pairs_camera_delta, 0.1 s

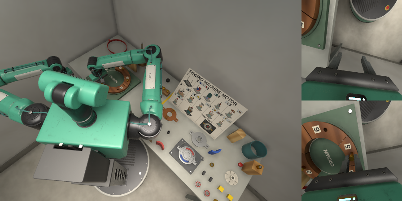R -360 -127 1106, -6 46 89, -73 58 -35, 16. L -576 -119 1075, -4 47 88, -62 68 -39, 63. Base. Camera 1015, 4 -47 -88

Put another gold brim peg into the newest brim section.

R: position x=+0 y=+3 z=+5 grip=-16 | L: position x=+0 y=+0 z=+0 | base forward=+0 left=+0 turn_left=+0.0
